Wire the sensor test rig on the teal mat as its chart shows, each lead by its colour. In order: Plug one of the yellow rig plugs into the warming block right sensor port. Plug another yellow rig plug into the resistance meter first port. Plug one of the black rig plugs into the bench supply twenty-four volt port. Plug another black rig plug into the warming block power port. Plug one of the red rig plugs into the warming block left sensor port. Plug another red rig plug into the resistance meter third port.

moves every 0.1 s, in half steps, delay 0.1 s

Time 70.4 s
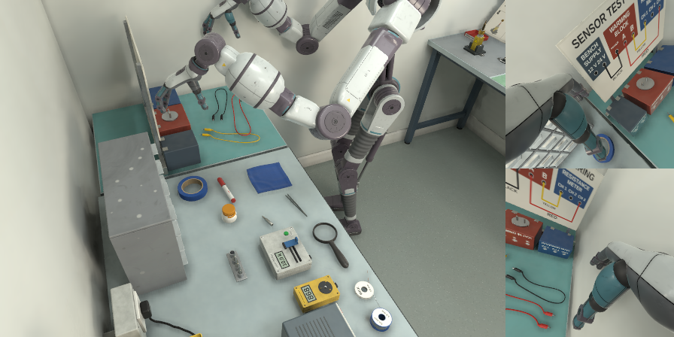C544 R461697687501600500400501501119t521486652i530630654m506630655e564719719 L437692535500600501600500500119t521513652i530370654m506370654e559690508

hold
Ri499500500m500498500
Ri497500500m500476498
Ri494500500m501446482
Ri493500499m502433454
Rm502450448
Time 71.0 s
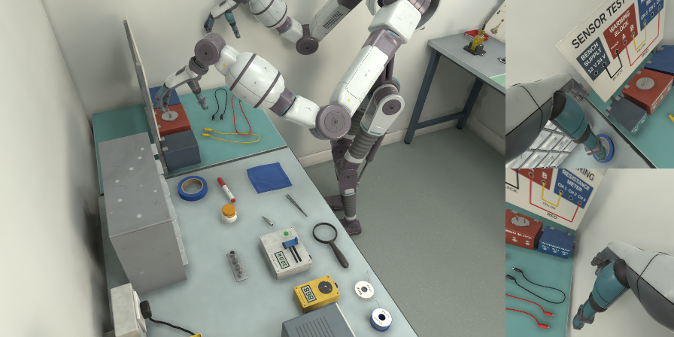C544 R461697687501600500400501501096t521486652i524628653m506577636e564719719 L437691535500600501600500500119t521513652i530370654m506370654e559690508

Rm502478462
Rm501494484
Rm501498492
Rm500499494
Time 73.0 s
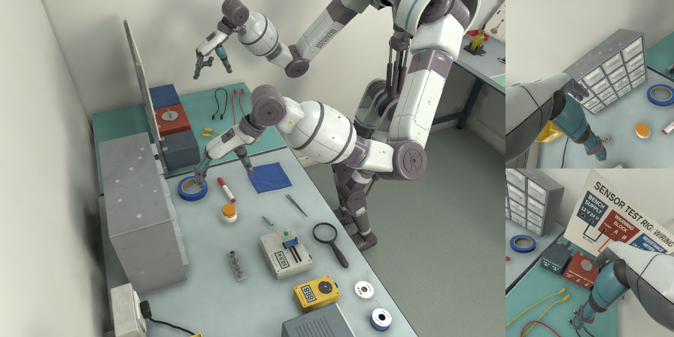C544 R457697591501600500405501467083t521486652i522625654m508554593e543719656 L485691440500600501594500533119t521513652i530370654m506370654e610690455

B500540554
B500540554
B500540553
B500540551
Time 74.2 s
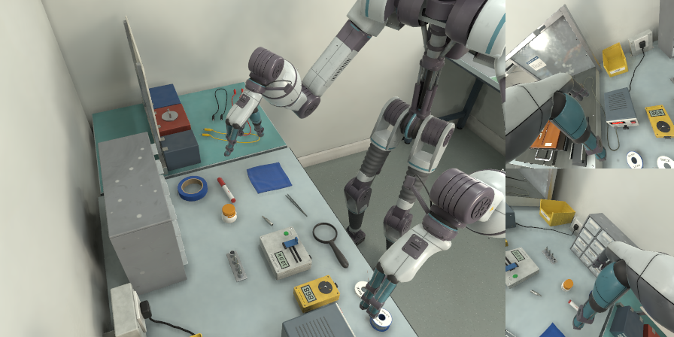C544 R493697486500600501426501433083t521486652i522625654m508554593e547719580 L578692358500600501574500567119t521513652i530370654m506370654e686690420

B500517521
B500513517
B501509512
B501505507
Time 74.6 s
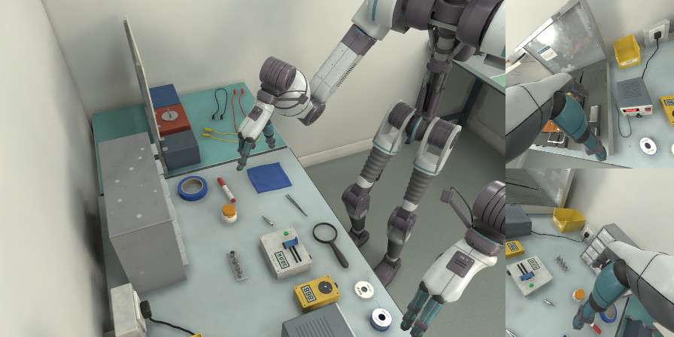C544 R501697474500600501429501430083t521486652i522625654m508554593e550719570 L592692350500600501570500571119t521513652i530370654m506370654e697690418

hold
hold
hold
hold
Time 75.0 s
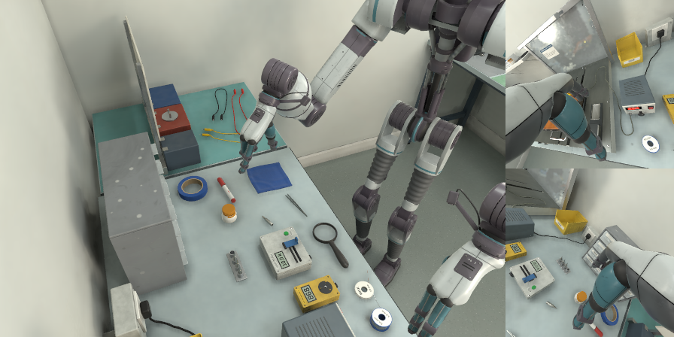C544 R501697473501600501429501429083t521486652i522625654m508554593e550719569 L592691350500600501570500571119t521513652i530370654m506370654e697690418

hold
hold
hold
hold
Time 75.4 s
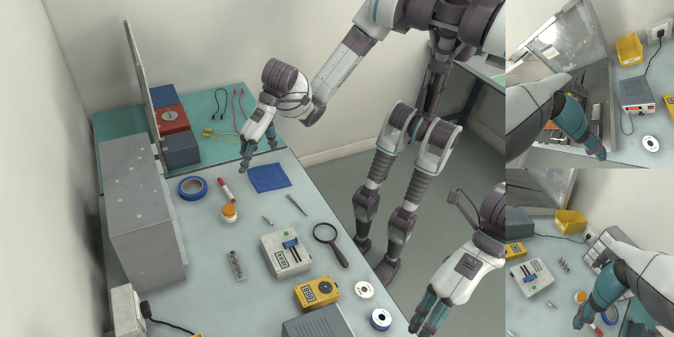C544 R501697473501600501429501429083t521486652i522625654m508554593e550719569 L593692349500600501570500571119t521513652i530370654m506370654e697690418

hold
R497504510500506500500t500503501i499497501
R492510521498512498500t500506501i499493500
R487518537496522496500t500509501i500490500
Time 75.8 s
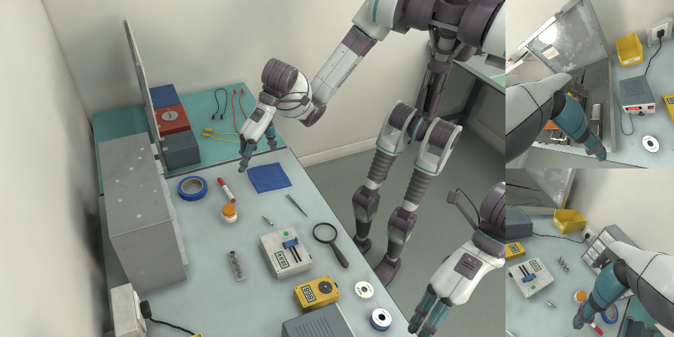C544 R500698475501600500427501432079t522489653i521622655m508554593e551720570 L592692349500600501570500571119t521513652i530370654m506370654e697690418

R480524551492532495500t500511501i500490500
R475532566492542495500t500511500i500491500
R470538580490548495500t500511500i500490500
R467542588490552495500t500511500i500489496
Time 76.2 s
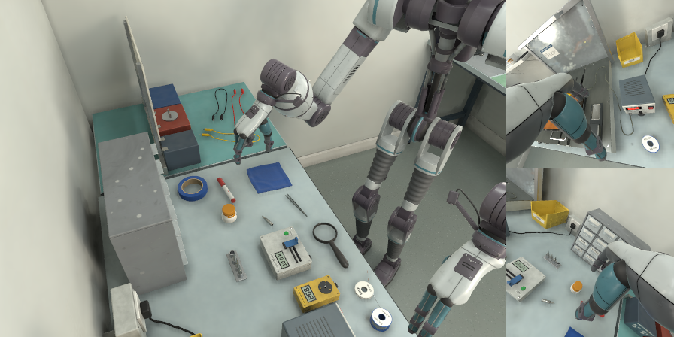C544 R496704488504600493411500455058t522503653i521609655m508554593e558725578 L592691349500600501570500571119t521513652i530370654m506370654e697690418

R465546592490552495500t500509499i501490491
R463546593490550497500t500510494i502491486
R462548595490550499500t501511487i502492484
R464548595492550499500t502511483i502491489
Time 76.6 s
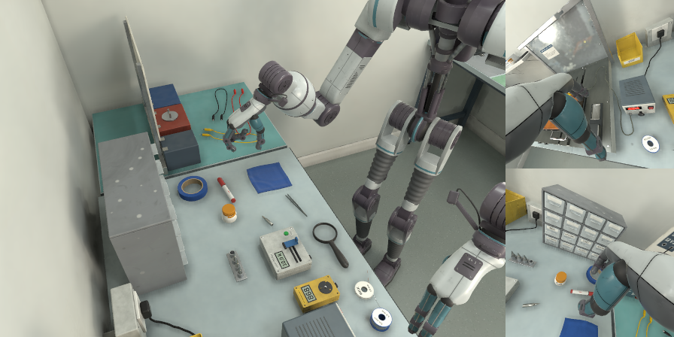C544 R488714507503599483401501490037t522516648i524595640m508554593e570732587 L592691349500600501570500571119t521513652i530370654m506370654e697690418

R465548593492550501500t502507486i502491495
R465548592490550503500t501507492i501490499
R465550592490550503500t500508497i501490500e551516534
R465550592492550503500t500510499i501495500e529506559
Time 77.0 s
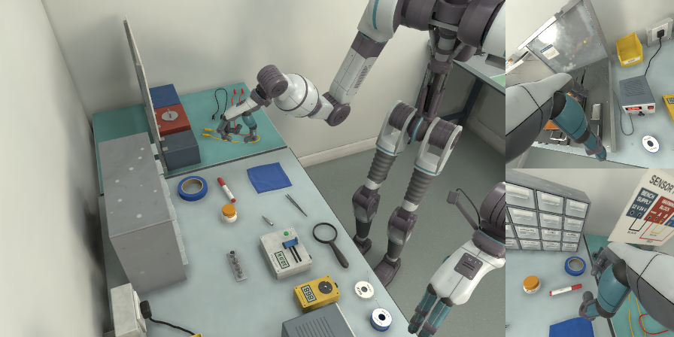C544 R481724526495597476403501525021t524526634i526583635m508554593e583736593 L593692349500600501570500571119t521513652i530370654m506370654e697690418

R463548593492550505500i501495500e526504554
R463548593492550505500t500506499e533506537
R465552590492548505500t500506500i500497500e529504534
R465550588493550508500t500499499i500497499m500500499e521502536
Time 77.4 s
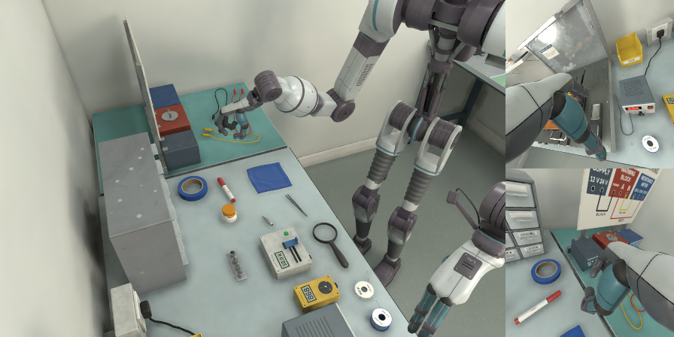C544 R474734545483595473418501557010t524536633i526578635m508554593e588737602 L592691350500600501570500571119t521513652i530370654m506370654e697690418

R465550588493550509500t501505497i501491496m500500497e525504518
R465552588493550508500t500499500i500499500m500501500e519502518
R465552586493550509500t500503501i500502501e506498523
R465552586495552510500t500500501i500502501m500500501e508500507
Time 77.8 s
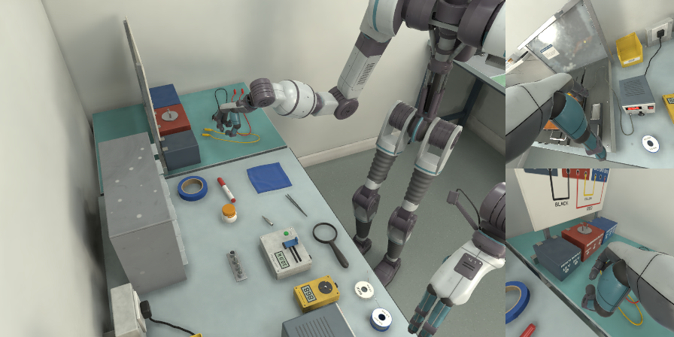C544 R466744564468592477443501582007t524537633i527575635m508555592e592737607 L593691349500600501570500571119t521513652i530370654m506370654e697690418

R467556586497552510500t500502500i500502500m500500501e507504489
R466550578497552512500i500501500e490498501
R470550572499548510500i499502501e484496503
R480532545500532506500e488498497
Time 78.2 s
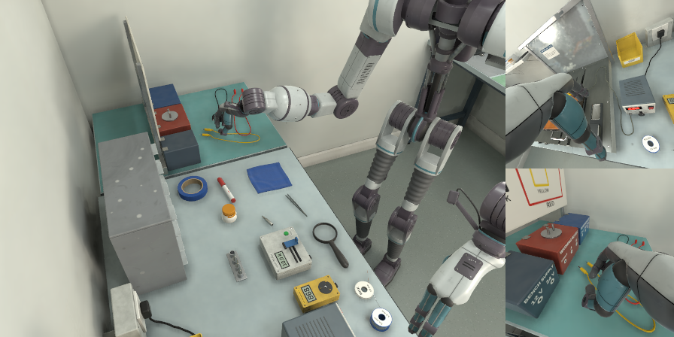C544 R459755581455589488476500597006t524539633i527577635m508555593e591737608 L593692349500600501570499571119t521513652i530370654m506370654e697691418

R493510515
hold
hold
R500500498
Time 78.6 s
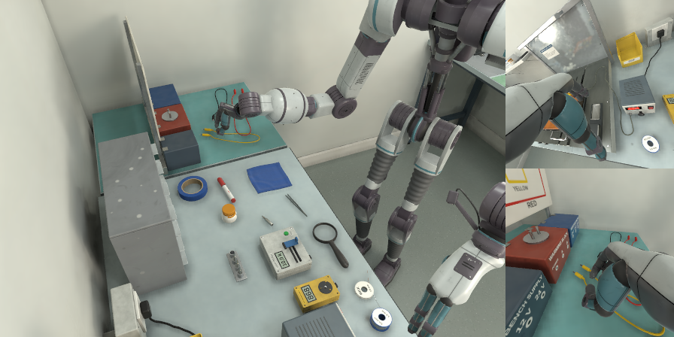C544 R458756583454588491481500598006t524539633i526577636m508555593e590737607 L593692349500600501570500571119t521513652i530370654m506370654e697690418

hold
hold
hold
R495504512500506502500
R490510523500512504500
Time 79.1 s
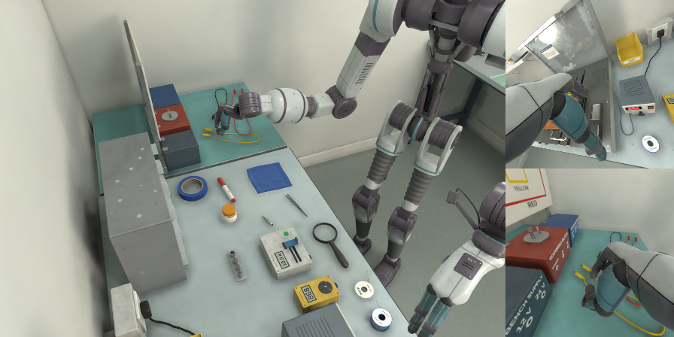C544 R458756584453588492482500598006t524539633i526577636m508555593e590737607 L592691349500600501570500571119t521513652i530370654m506370654e697690418

R486510527500524506500
R486510525499534508500e483500465
R486520519499538508500e474496474
R491532515501536508500e471494490
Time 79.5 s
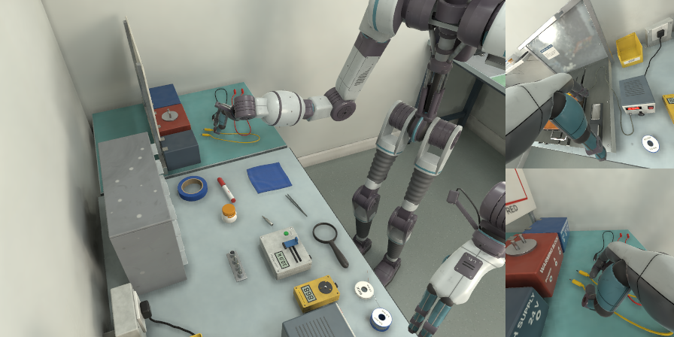C544 R455759590448585501503500600006t524539633i526577636m508555593e587737602 L592691349500600501570500571119t521513652i530370654m506370654e697690418

R493534509502526506500e479496490
R498532504500514502500e493498489
R500518500500506502500
hold
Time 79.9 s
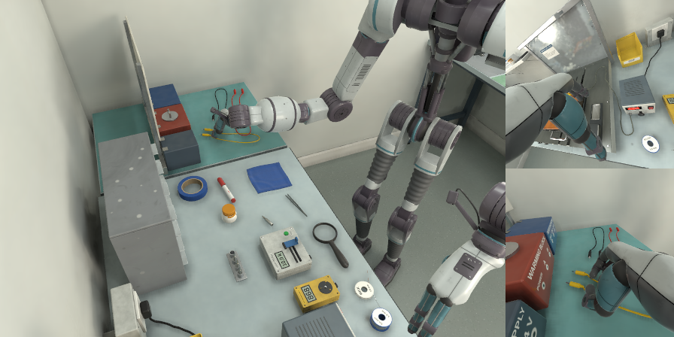C544 R454765591446584509516500599006t524539633i526577636m508555593e585736600 L592691349500600501570500571119t521513652i530370654m506370654e697690418

hold
hold
hold
hold
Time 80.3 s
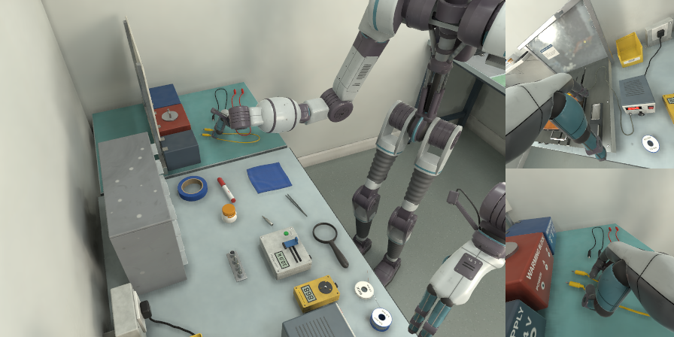C544 R454765591446583509516500599006t524539633i526577636m508555593e585736600 L592691349500600501570500571119t521513652i530370654m506370654e697690418

R488506501
R476514500
R470522502500502498500
R472528502
R476530500
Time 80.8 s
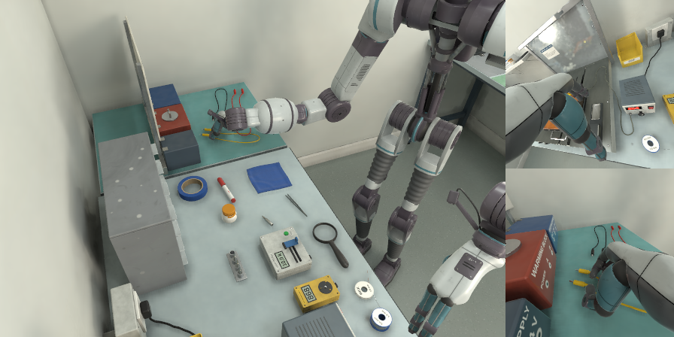C544 R450768592446584509517500599006t524539633i526577636m508555593e580735598 L593691349500600501570500571119t521513652i530370654m506370654e697690418

R484526499
R494518498
R498514496
hold
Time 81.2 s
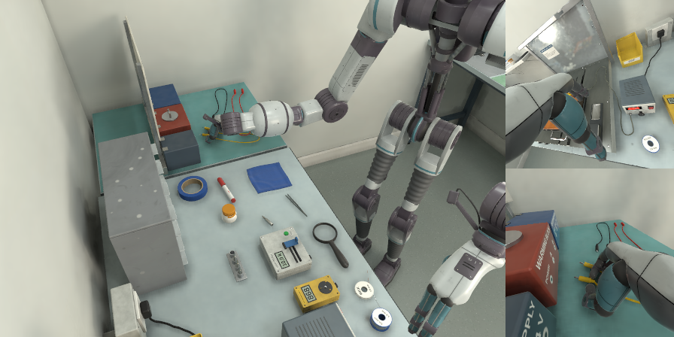C544 R447772592446584510517500599006t525540632i526577635m508555593e579734597 L593691349500600501570500571119t521513652i530370654m506370654e697690418

R498514498t499499501
hold
Rt499499502
hold
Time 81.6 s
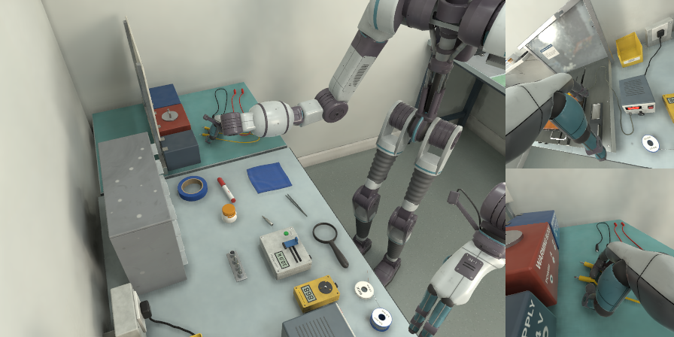C544 R447772591446584510517499599006t525540632i526578635m508555593e579734597 L593692349500600501570499571119t521513652i530370654m506370654e697690418

Rt498498502i500499500
R500506496t498498502
R500500494i500499501
R500500494
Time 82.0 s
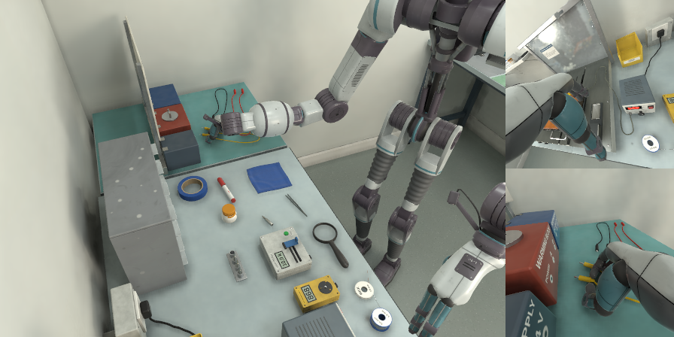C544 R447772591446584509517500599005t525541633i526577635m508555593e579735596 L593692350500600501570499571119t521513652i530370654m506370654e697690418

R500502496t498497502
Rt498496502
Rt499502501i500496500
R500504498t500504500i501494499
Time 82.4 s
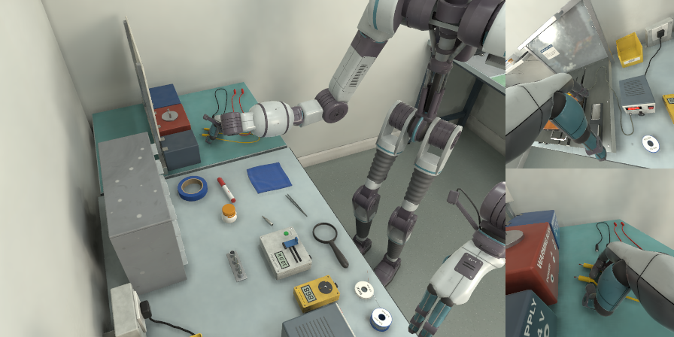C544 R447772591446584509517500599005t524540634i526577636m508555593e579735596 L593691349500600501570500571119t521513652i530370654m506370654e697690418

Ri501494499
Rt500504500i501494500
Ri500495500
Rt499503500i500495500
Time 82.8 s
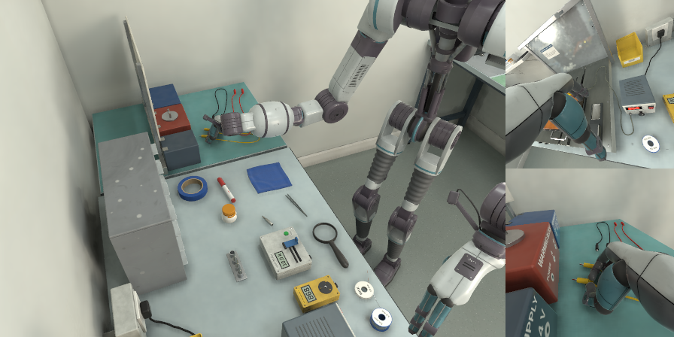C544 R447772590446584509517500599000t525544634i527569636m508555593e579735596 L593692349500600501570500571119t521513652i530370654m506370654e697690418

Rt499504500i500498500
Rt500503498i501496498m500500499
Rt500507496i502492495m500499496
Rt500510495i502489494
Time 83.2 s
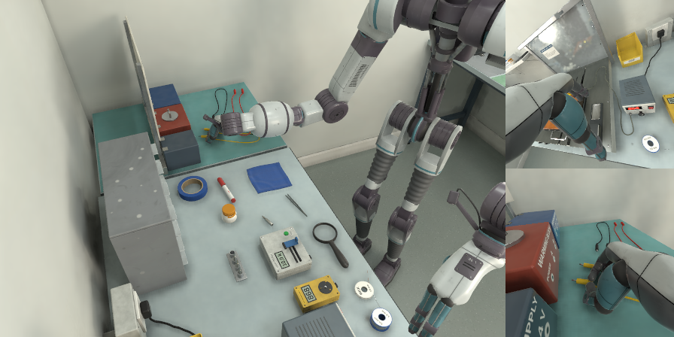C544 R447772590446584509517500599000t525544633i528568636m508554592e579735596 L593692349500600501570500571119t521513652i530370654m506370654e697690418

Rm500500496
Rm500500496
Rm500500496
Rm500500496
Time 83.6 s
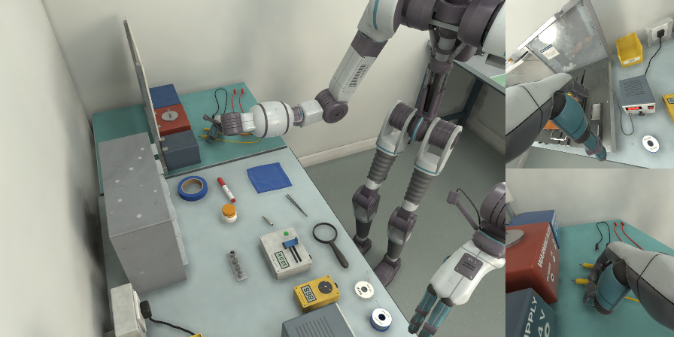C544 R447772590446584509517500599000t525544633i527568636m508554586e579735596 L593691349500600501570500571119t521513652i530370654m506370654e697690418

hold
R500500502m500500496
R500492502
R500476504500498500500i502489494m500500496e499500514
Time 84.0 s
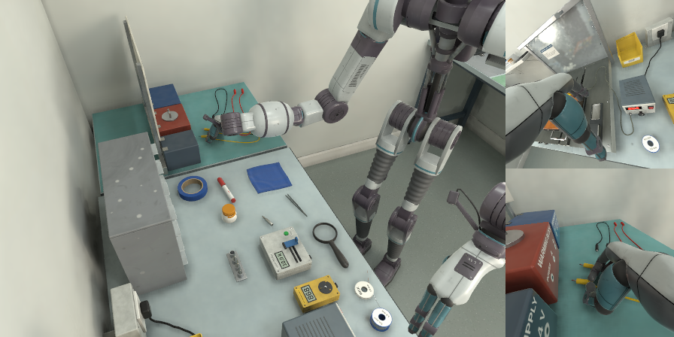C544 R447771591446584509517500599000t525545634i527568636m509554582e579735596 L592692349500600501570500571119t521513652i530370654m506370654e697690418

R499458510500496500500t501508496i502492495m500501497e498498522
R500448528500490500500t500505498i501494497e505498541
R500442552500480500500m500501498e515498565
R496452576500472500500t500506497i501493496e525496592
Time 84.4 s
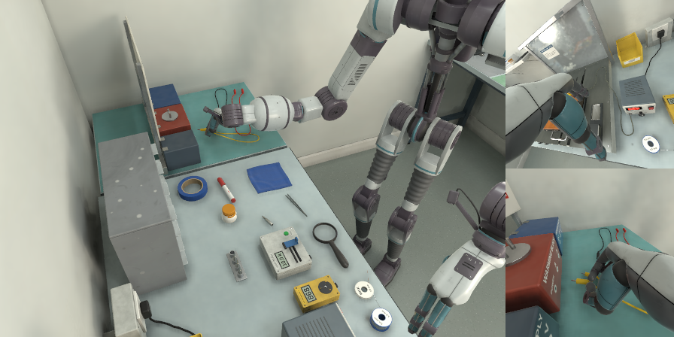C544 R447761596446584505509500600000t525544634i527568636m509555579e580734604 L592691349500600501570500571119t521513652i530370654m506370654e697690418

R489470591500466502500e530490609
R479492591500464502500e527482610
R469510584500464502500t500507496e520476604
R461520565498470502500t501508496i502492495e504476579
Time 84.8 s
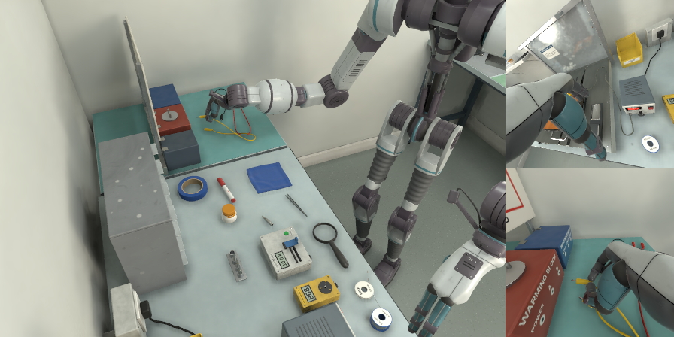C544 R443758613446584492485500599000t524544634i527568636m509555578e585731626 L593691350500600501570500571119t521513652i530370654m506370654e697690418

R457522539498480502500t501509496i502491495
R463518513500488502500t501510495i502490494
R476512500t501511495i502489494
R488506497
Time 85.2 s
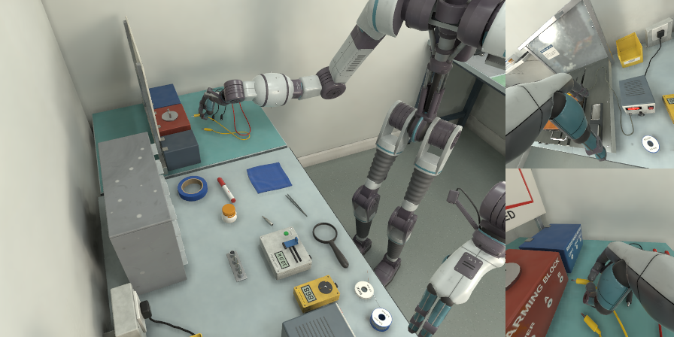C544 R436762618447583486475500597000t525544634i527568636m509555578e582728631 L592691349500600501570500571119t521513652i530370654m506370654e697690418

R496502498t501508496i502492495
Rt500506497i501494496
hold
hold
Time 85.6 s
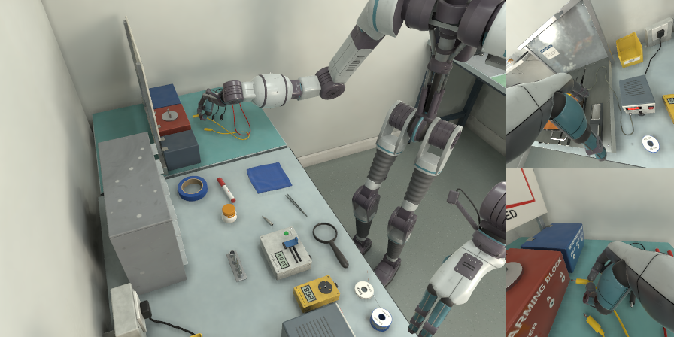C544 R435762618446583486475500597000t525544634i527568636m509555578e582728631 L593691349500600501570500571119t521513652i530370654m506370654e697690418

Ri501494497
hold
hold
hold
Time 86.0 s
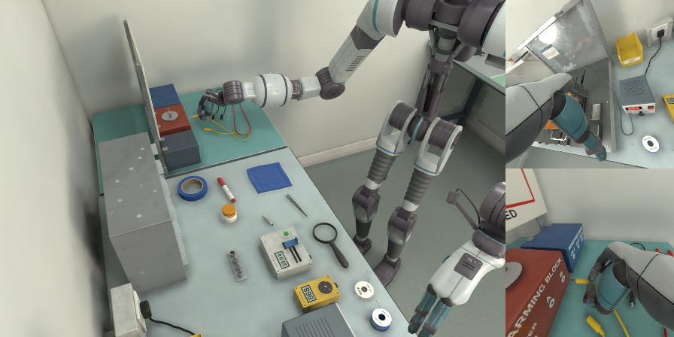C544 R435762618446583486475500597000t524544634i527568636m509555578e582728631 L592691349500600501570500571119t521513652i530370654m506370654e697690418

hold
R492502499500498498500
R482502499500494498500
R480502496
R484502495
R486500495
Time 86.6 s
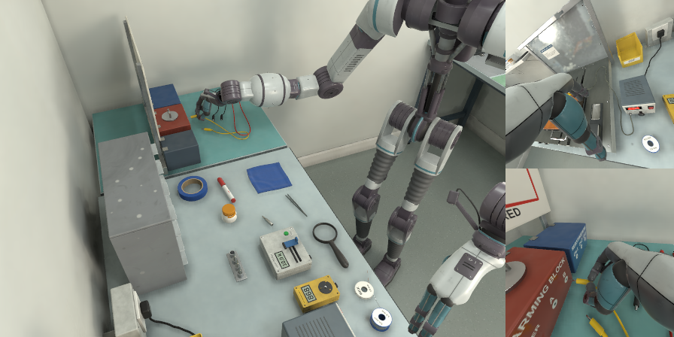C544 R432763617448584485472500596000t524544634i527568636m509555578e579727630 L592691349500600501570500571119t521513652i530370654m506370654e697690418

R488500495
R492502497
R492500497
hold
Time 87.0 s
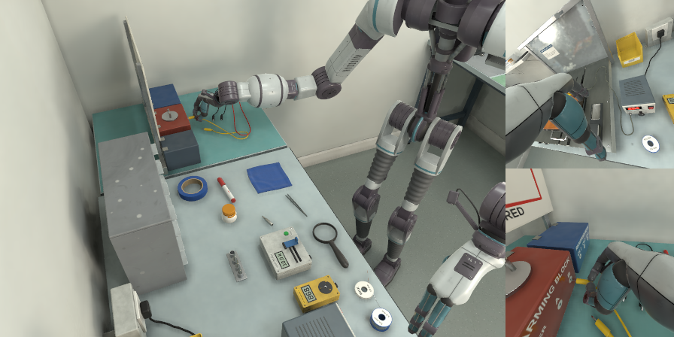C544 R430763616448584485472500596000t524544634i527568636m509555578e577727629 L592691349500600501570500571119t521513652i530370654m506370654e697690418

R494500498
hold
hold
R498500500t501507497i502493496
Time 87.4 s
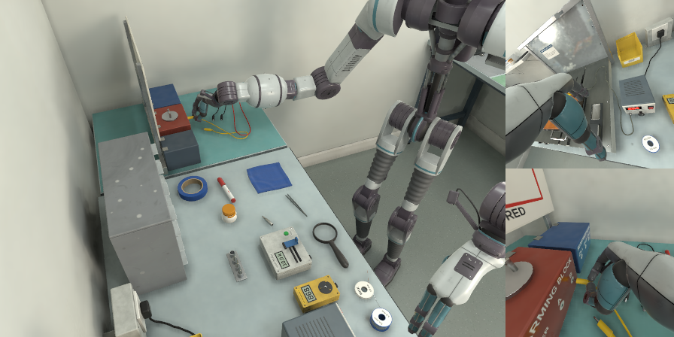C544 R429763616447584485472500596000t524544634i527568636m509555578e576727629 L593691349500600501570500571119t521513652i530370654m506370654e697690418

R498500500t501508496i502492495
Rt501509496i502491495
Rt501510495i501490494
Rt501511495i501489494
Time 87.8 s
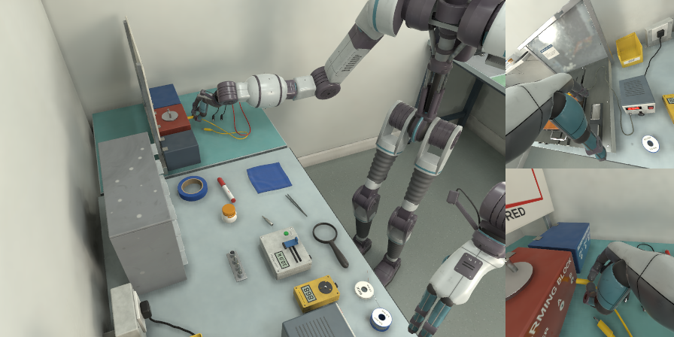C544 R429763616447584485472500596000t524545634i528568636m509555578e576727629 L592691349500600501570500571119t521513652i530370654m506370654e697690418

hold
R498500500500500502500t502512494i503488493m500500501
R496502498498500506500t503517491i504483490
R496504498497500510500t503518490i504482488
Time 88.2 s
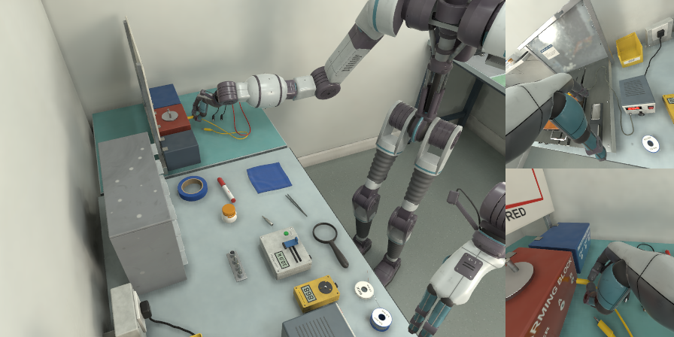C544 R429763616447583485472500596000t524545634i529568637m509555578e577727629 L593691349500600501570500571119t521513652i530370654m506370654e697690418

R494504496495500514500e514504501
R494504496495500516500t504518490
R492504495495500516500
R490506495497500516500
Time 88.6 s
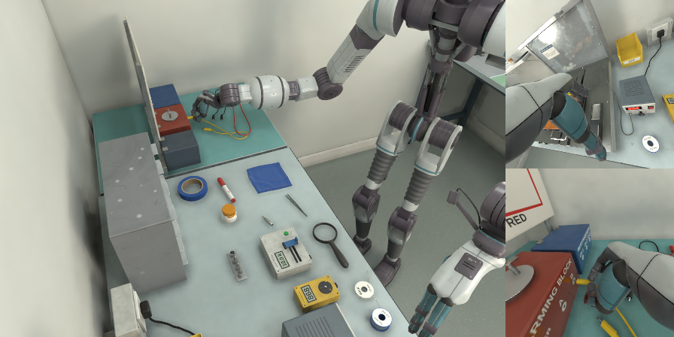C544 R428763616439577482472500596000t523545634i527568637m509555579e580728629 L593691349500600501570500571119t521513652i530370654m506370654e697690418

R487502493497500512500
R481502490
R477500488
R475500488
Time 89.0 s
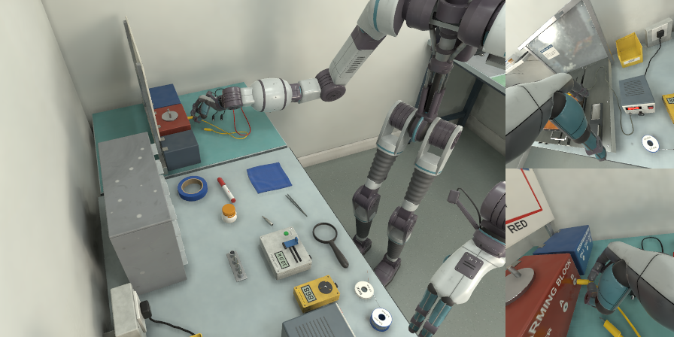C544 R427764616434573481473500596000t522545633i527567636m509555579e581729627 L593691350500600501570500571119t521513652i530370654m506370654e697690418

R479500486
R483500483
R483502483
R483502487
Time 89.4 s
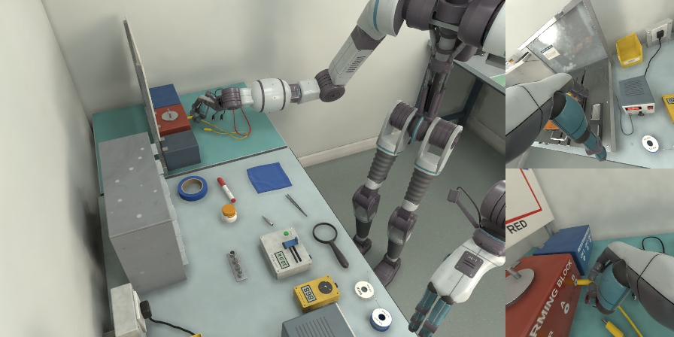C544 R426764615434573481473501596000t521546633i528567634m509555579e580729626 L593691350500600501570500571119t521513652i530370654m506370654e697690418

R491502493
R498498496
R500498498
R502498498
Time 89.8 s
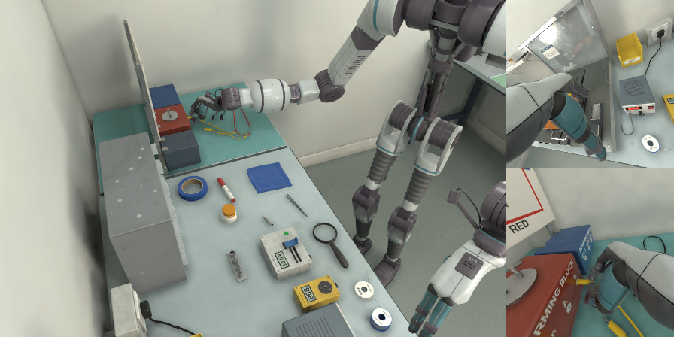C544 R426764615434573481473501596000t522546633i528567635m509555579e581729627 L593691349500600501570500571119t521513652i530370654m506370654e697690418

R502498498
hold
hold
hold
